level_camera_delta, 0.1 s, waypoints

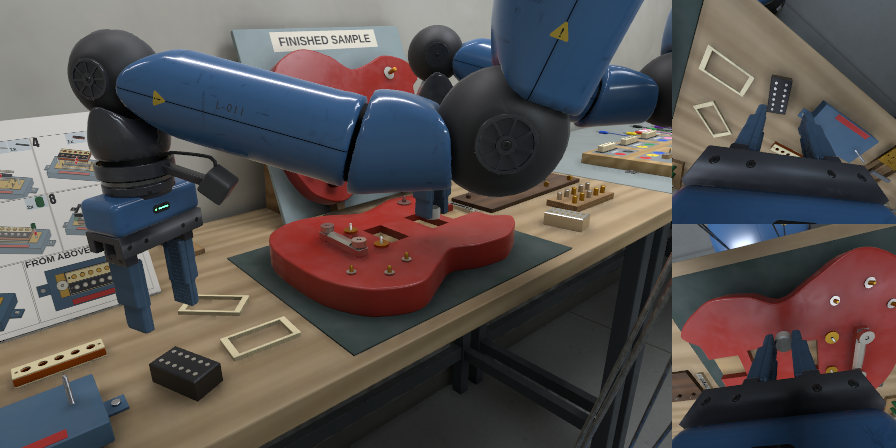R 137 239 701, 0 100 0, -81 0 -58, 24. L -188 237 427, 0 100 0, -50 0 -86, 48. Base. Camera 340, -2 35 94, 100 5 0

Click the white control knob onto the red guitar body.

R470500460499499500491 L500500500 B500500500
